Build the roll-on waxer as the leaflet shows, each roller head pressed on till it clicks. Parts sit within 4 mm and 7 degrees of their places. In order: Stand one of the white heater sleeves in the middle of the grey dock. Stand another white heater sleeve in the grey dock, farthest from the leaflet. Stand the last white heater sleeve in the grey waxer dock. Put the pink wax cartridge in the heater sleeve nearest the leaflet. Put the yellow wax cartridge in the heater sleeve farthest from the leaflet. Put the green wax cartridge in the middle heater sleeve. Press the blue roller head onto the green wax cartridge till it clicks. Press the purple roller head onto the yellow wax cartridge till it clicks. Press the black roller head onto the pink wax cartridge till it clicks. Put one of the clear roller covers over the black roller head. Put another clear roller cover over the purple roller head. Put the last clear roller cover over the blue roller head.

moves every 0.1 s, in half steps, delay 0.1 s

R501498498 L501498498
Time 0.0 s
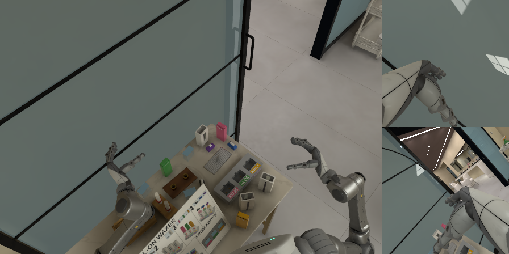C554 R581781417405509531530487595104t509490633i525612635m507613635r489613631e647852335 L418752411534508594594502465104t509510633i525388635m507387635r489387631e385805302

R501496498 L501496498
R501490498e499492502 L501490498e500494500
R499482497e498484499 L499482496e500484500
R499474496e498476499 L499474496e500476500
R501468496e500470500 L499468496e500470500
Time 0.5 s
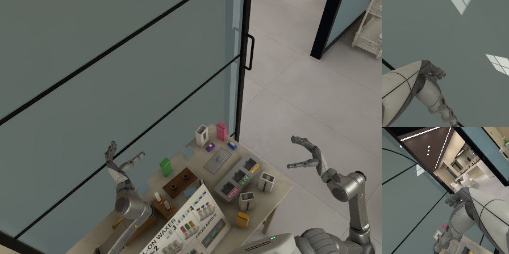C554 R581779418405509531530488595104t509490633i525612635m507613635r489613631e647850336 L418749411534508594594501465104t509510633i525388635m507387635r489387631e385804302

R501460498e501462503 L501460498e499462502
R501452498e502454507 L501450498e501456504
R501446498e505450510 L501444498e500450506
R501448498e504452508 L501448496e499452504
R501452498e501454504 L501452496e499456502
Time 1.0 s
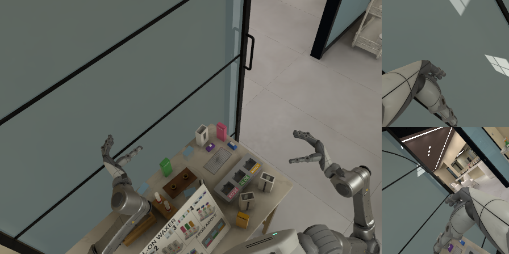C554 R581767417405509531530488595104t509490633i525612635m507613635r489613631e648840337 L418737411534508594594502465104t509510633i525388635m507387635r489387631e385793303

R499454496e499458502 L499456497e500458500
R499456496e499458502 L499456497e500458500
R501458498e497460501 L501460498e500462500
R501456498e497458501 L501456496e502460501
R501454498e497456501 L501454496e502458501
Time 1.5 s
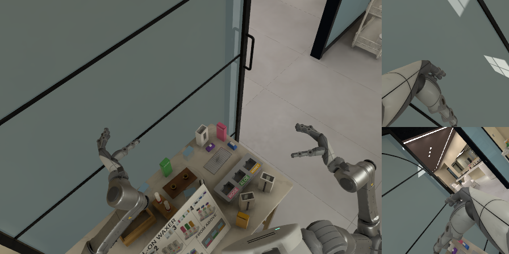C554 R581756417405509531530488595104t509490633i525612635m507613635r489613631e648828337 L418726411534509594594501465104t509510633i525388635m507387635r489387631e384781303

R501452498e499454502 L501452496e500456500
R501452498e499454502 L501452498e499456502
R499452496e501454503 L499452497e499454502
R499456496e499456502 L499454497e500456500
R501458498e497460501 L501458496e500460500
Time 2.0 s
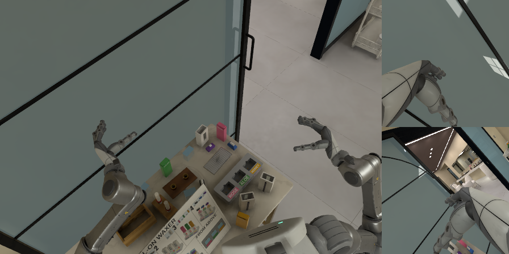C554 R581744417405509531530488595104t509490633i525612635m507613635r489613631e648816337 L418714411534509594594502465104t509510633i525388635m507387635r489387631e384769303

R501454498e499458502 L501456496e501458503
R501456498e499456502 L501456498e502458501
R501454496e499456502 L499454497e499456502
R501456496e497458501 L499456497e500458500
R499456497e499458502 L501454496e502458501
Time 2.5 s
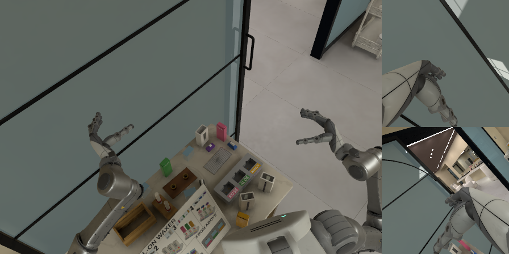C554 R581732417405509531530488595104t509490633i525612635m507613635r489613631e648805337 L418702411534509594594501465104t509510633i525388635m507387635r489387631e384758302

R499456497e499458502 L501456496e501458503
R501454498e499456502 L501454496e501458503
R501452496e499454502 L499454497e499456502
R501454496e500456500 L499454497e500456500
R501456496e499458502 L501456496e500458500
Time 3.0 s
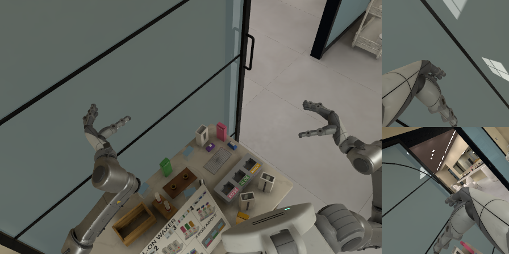C554 R581721417405509531530488595104t509490633i525612635m507613635r489613631e648793337 L418691411534509594594501465104t509510633i525388635m507387635r489387631e384746303

R501458498e499460502 L501456496e501460503
R501456498e499458504 L501456496e501460503
R499454497e499456504 L501454498e499458502
R499454496e499456502 L499454497e500456500
R501460496e497460497 L499458496e501460498
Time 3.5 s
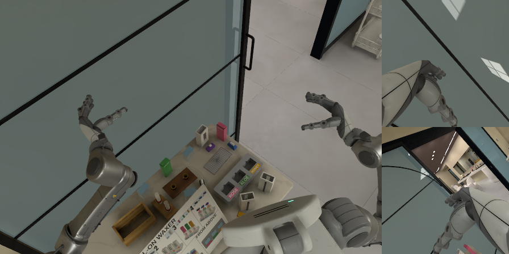C554 R581709418405509531530488595104t509490633i525612635m507613635r489613631e648782337 L418679411534508594594502465104t509510633i525388635m507387635r489387631e384735303

R501466496e492466493 L499466496e501466496
R501474498e492472493 L501474496e503474499
R499482497e496482499 L501482498e502484501
hold
hold
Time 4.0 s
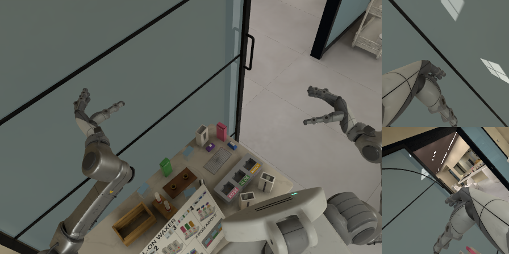C554 R581703417405509531530488595104t509490633i525612635m507613635r489613631e647774335 L418673411534508594594502465104t509510633i525388635m507387635r489387631e385727302

hold
hold
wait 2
Rr500495501
Rr499471498
Ri501500500r499437474
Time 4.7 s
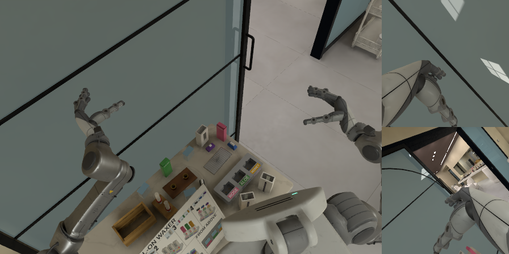C554 R581703417405509531530488595104t509490633i525612635m507613635r489612632e647773335 L418673411534508594594502465104t509510633i525388635m507387635r489387631e385727302

Rr500440447
Rr506467450
Rr502493469
Rr500499491
Rr500500494
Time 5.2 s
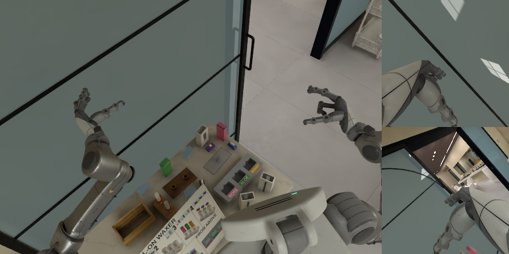C554 R581703417405509531530488595104t509490633i526612635m507613635r490543577e647773335 L418673411534508594594502465104t509510633i525388635m507387635r489387631e385727302

R498500499499498504500t501505501i500497501m500497500
R492506504493492515500t501508501i500493501m500494500
R484514510488486524500t502510500i500490500m500491500
R481516513487484529500t502510500i500490499m500490500
R479516512486482531500t502510500i500491499m500489500
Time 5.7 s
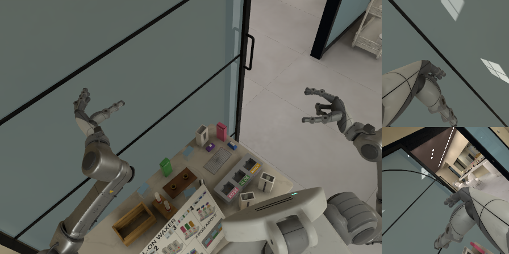C554 R579704419403501526525495597091t510498634i526604636m506607635r490543571e644776336 L418673411534508594594502465104t509510633i525388635m507387635r489387631e385727302

R481516513484482531500t502510500i500491500m500489500
R481516513484482531500t502510500i500491500m500489500
R479516512482484530500t501504500m500490500
R479516512482484530500t501504500i500495500m500495500
R479514512482482530500t500502500i500498500m500499500
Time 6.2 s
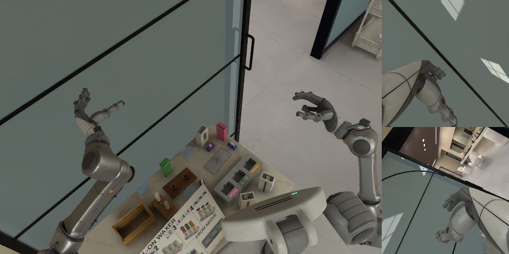C554 R574708422404476512509514599060t512513634i526590635m506589635r490543571e632784337 L418673411534509594594501465104t509510633i525388635m507387635r489387631e385727302

R479514512480482529500t501521497i499490499m500491498r500501498
R481514513480482529500t500501500i500498500m500498500r500501500
R481514513480482529500t500497500r500500501 L501498496
R479514512479482527500
R479514514477484526500
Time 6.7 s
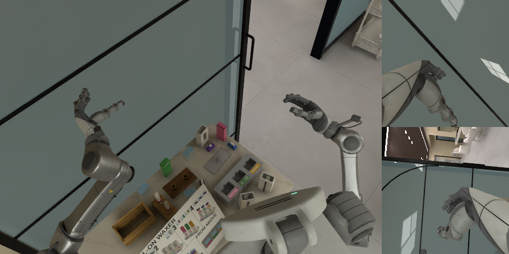C554 R569711426413451503486530594049t513519634i525585635m506584635r490544571e620789339 L418673411534509594594501465104t509510633i525388635m507387635r489387631e385727302

R479512514477484526500
R479514512477482526500
R481512513477482526500
R481512513477484526500e456512507
R481514515477484526500e458510508
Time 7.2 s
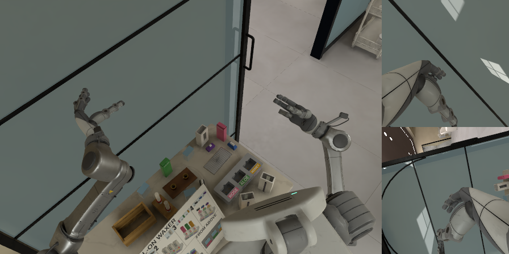C554 R564714430427432502463542582053t513516634i526586635m506585635r490543571e611792340 L418673411534508594594501465104t509510633i525388635m507387635r489387631e385727302

R479514514475482526500e465508506
R479512514473482525500
R479512512474482523500e482502505
R479512514476484524500e501498503
R479512514474484523500e503498503
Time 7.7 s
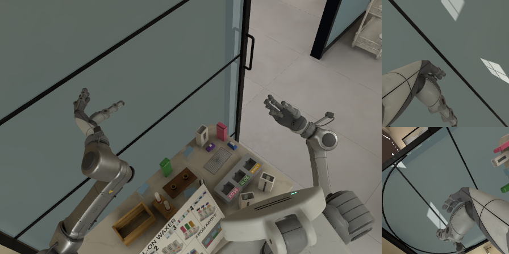C554 R559717435444418509440548564053t513516634i526586635m506585635r490543571e603794341 L418673411534508594594501465104t509510633i525388635m507387635r489387631e385727302

R481514515472484523500e492502506
R481514515472482523500e481504507
R479512514473482521500e496500507
R477512514473484521500e510496507
R479512514473484521500e506498506
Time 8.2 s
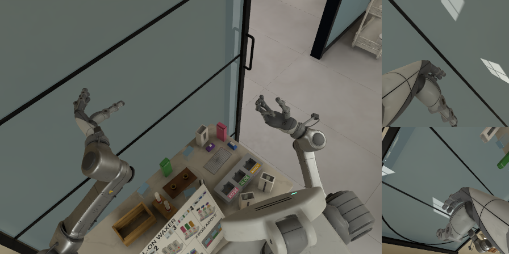C554 R553721440460411523422546541053t513516634i526586635m506585635r490543571e601795342 L418673411534508594594501465104t509510633i525388635m507387635r489387631e385727302

R479514514470482522500
R479514514471482520500
R477514514471484520500
R477512514471484520500
R477514514469484518500
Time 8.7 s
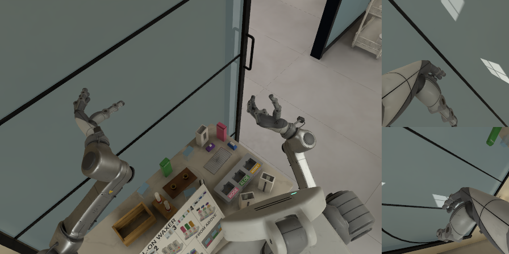C554 R548725445472413541409537517053t513516634i526586635m506585635r490543571e600795343 L418673411534508594594501465104t509510633i525388635m507387635r489387631e385727302

R478514516469484518500
R478514516469484518500
R479514514467484517500
R477516514467484517500
R476516516468484515500
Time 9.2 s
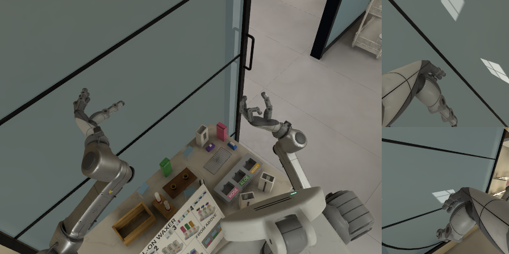C554 R541729451478423560403523494053t513516634i526586635m506585635r490543571e599794345 L418673411534508594594501465104t509510633i525388635m507387635r489387631e385727302

R476516516468484515500
R476518516466486515500
R477518514466486515500
R475518513466486515500
R475520513466486515500
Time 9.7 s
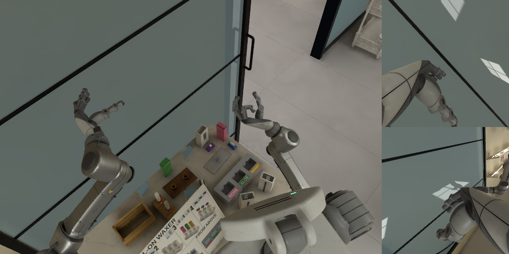C554 R535735456479441578403504477053t513516634i526586635m506585635r490543571e601793348 L418673411534508594594501465104t509510633i525388635m507387635r489387631e385727302

R476520516466486515500
R476522516465486512500
R474522515465488512500
R474524515465488512500
R474524515463488511500
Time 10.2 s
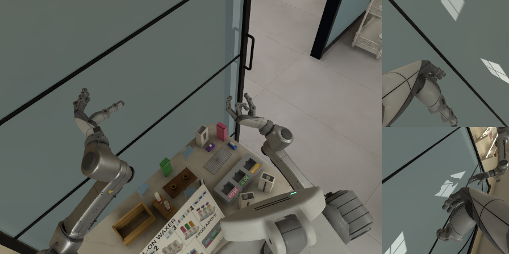C554 R527742461475465590407483467053t513516634i526586635m506585635r490543571e604791354 L418673411534508594594501465104t509510633i525388635m507387635r489387631e385727302

R474526515464490510500
R474528515464490510500
R474528515464490510500
R474530515462492509500
R474532515462492507500
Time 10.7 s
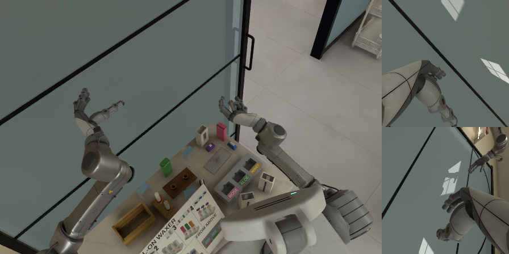C554 R520751466468493594413463468053t513516634i526586635m506585635r490543571e609786362 L418673411534508594594501465104t509510633i525388635m507387635r489387631e385727302

R474532515462492507500
R474534515462494507500
R472538514460494506500
R472538514460496506500
R474540515461496505500
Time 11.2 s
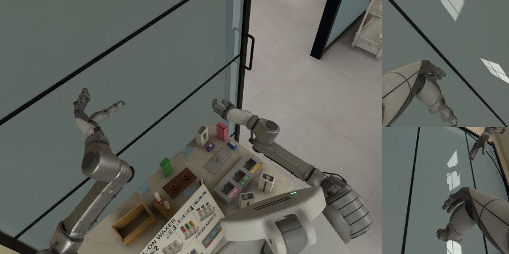C554 R512762470462523589418447479053t513516634i526586635m506585635r490543571e613779373 L418673411534508594594501465104t509510633i525388635m507387635r489387631e385727302

R479534512466498502500
R488518505481498500500
hold
R501498496500500500500
hold
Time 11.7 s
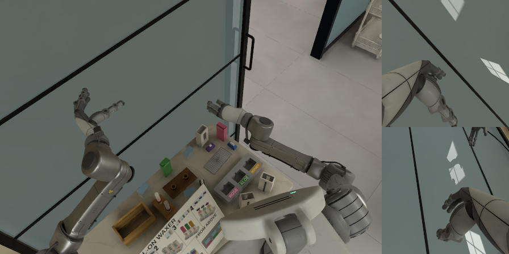C554 R507770473459542581420441490053t513516634i526586635m506585635r490543571e614773381 L418673411534508594594501465104t509510633i525388635m507387635r489387631e385726302

R498504499496500501500
R487524508480500502500
R477542514466500502500
R472548516460502502500
R472550516460504502500
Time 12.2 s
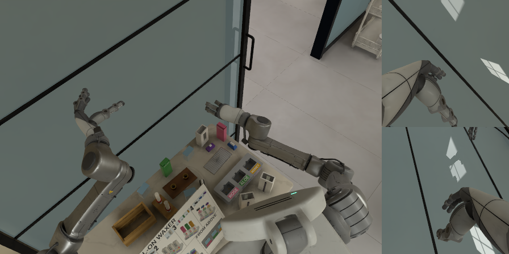C554 R504775474459552575420440498053t513516634i526586635m506585635r490543571e613770385 L418673411534508594594501465104t509510633i525388635m507387635r489387631e385726302

R474552515460504500500
R476554516462506501500
R476556516463508499500
R474558515461508498500
R474560517461510496500
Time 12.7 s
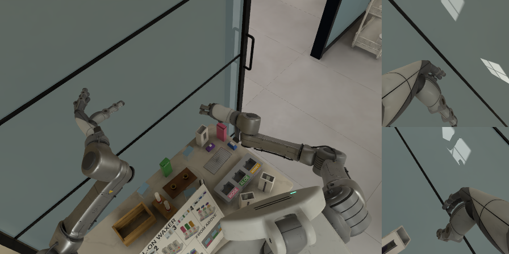C554 R497791478461575554422442523053t513516634i526586635m506585635r490543571e607763395 L418673411534508594594501465104t509510633i525388635m507387635r489387631e385726302

R474562517461512496500
R476562518464514495500
R478560516466514496500
R479556512470514495500
R486540510478512495500
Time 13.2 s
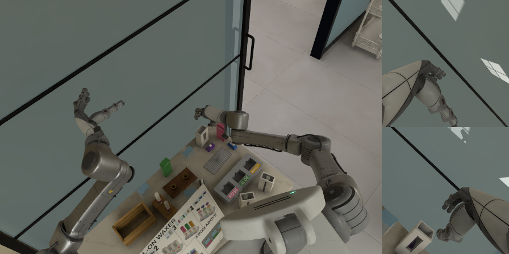C554 R490809482468590529424457549053t513516634i526586635m506585635r490543571e595756405 L418673411534508594594501465104t509510633i525388635m507387635r489387631e385726302

R492518504489508496500
hold
hold
hold
hold
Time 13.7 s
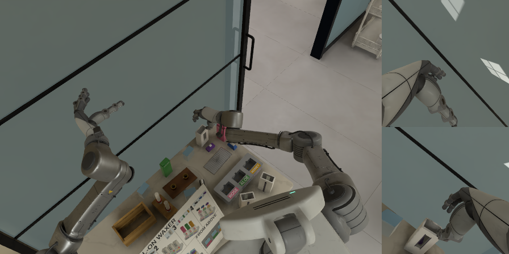C554 R488814484472594522427465558053t513516634i526586635m506585635r490543571e589754407 L418673411534508594594501465104t509510633i525388635m507387635r489387631e385726302

hold
R501498496
R504496495
hold
hold
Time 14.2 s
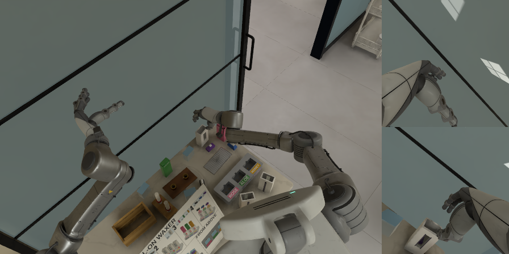C554 R488814483472594522426465558053t513516634i526586635m506585635r490543571e589754407 L418673411534508594594501465104t509510633i525388635m507387635r489387631e385726302

hold
R499520496t500501500i500499500m500499500
R497542491
R495556488t501515498i499493499m500493498r500500498
R498556493502500501500t500501500i500499500m500499500r499500500
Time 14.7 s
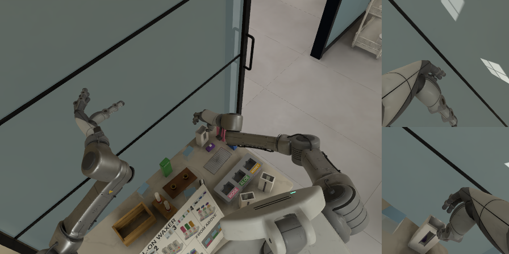C554 R488820483472594521426465558051t513517634i526585635m506584635r490543571e587756405 L418673411534508594594501465104t509510633i525388635m507387635r489387631e385726302

R499548496t500507500i500496500m500496500
R501536496t499495501i501501501m500502501r500500501
R503518497
hold
hold
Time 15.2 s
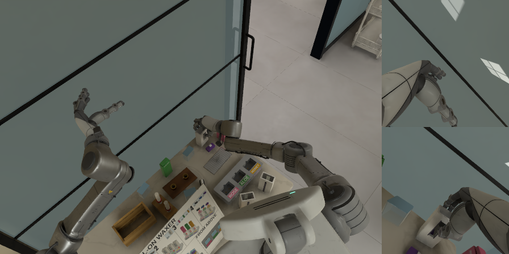C554 R488830482472593522426464557046t514520634i526582636m506582635r489543571e581762401 L418673411534508594594501465104t509510633i525388635m507387635r489387631e385726302

hold
Rt501504500i500495500m500497500
Rt501505500i500494500m500495500
Rt501505500i500494500
Rt501504500m500495500
Rt500499500i499499499m500495500
Rt500503499i499496499m500499499
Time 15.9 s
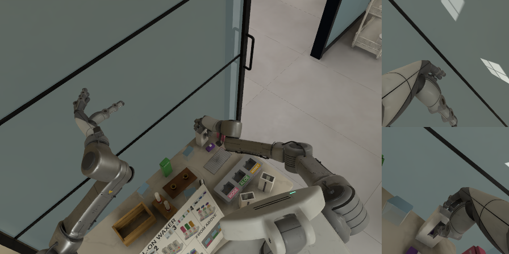C554 R488830482472593522426464557039t514523634i526577636m506578635r489543571e581762401 L418673411534508594594501465104t509510633i525388635m507387635r489387631e385726302

Rt501510499i499494499m500497499r500500497
Rt501516497i499492499m500496498
Rt501515497m500495498r500500497
Rt501515497i499490498m500493498r500500497
Rt501514497r500500497
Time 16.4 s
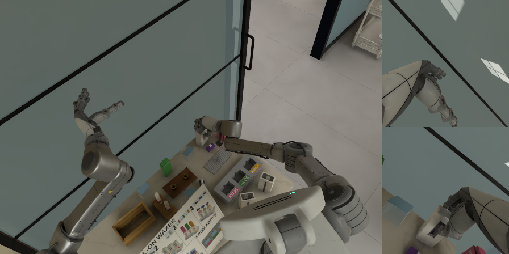C554 R488830482472593522426464557036t514524634i526576636m506577635r489543568e581762401 L418673411534508594594501465104t509510633i525388635m507387635r489387631e385726302

Rt501514497r500500497
Rt501514497i499491498r500501497
R501482496t501515497r500501497
R501454496t501515497r500501497
R504422493500502500500t501515497
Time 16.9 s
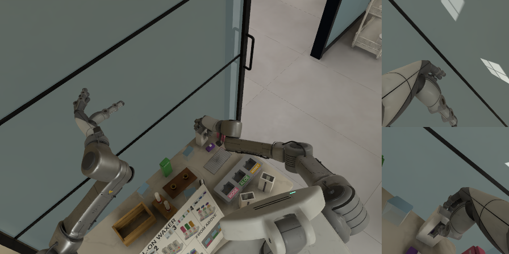C554 R488829482472593522426464558036t514524634i526576636m507576635r489544563e582762401 L418673411534508594594501465104t509510633i525388635m507387635r489387631e385726302

R510402487t501515497r500501498
R522402471500502500500t501515497e564460522
R535412454498504499500t501515497r500502499e574466511
R549436436498504499500t501515497e581484494
R558460422498504499500t501515497e582502477
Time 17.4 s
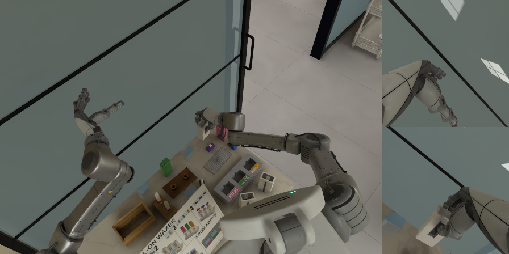C554 R492807477473593523428464559036t514524634i526575636m507576635r489546560e598754405 L418673411534508593594501465104t509510633i525388635m507387635r489387631e385726302

R565488413t501515497e581516462
R565506413498502499500t500515497e574522452
R565520413498504499500t500515497e567526446
R563528413t500515497e565528441
R562530415498504499500t500515497m500495499e562528436
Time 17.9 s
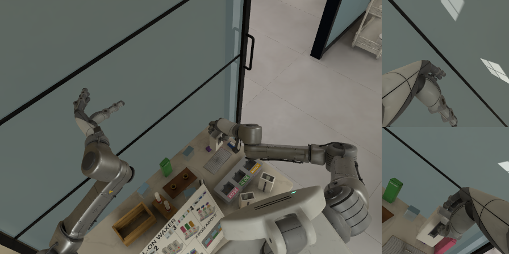C554 R507804456474594523430465562036t514524634i526575636m507576635r489547560e619758394 L418673411534508593594502465104t509510633i525388635m507387635r489387631e385726302

R563530413t500516497e559526432
R562530415498504499500t500516497e558522428
R562530415t500515496e555520425
R557526424500504500500t500515496e549514431
R546522439t500515496e538508445
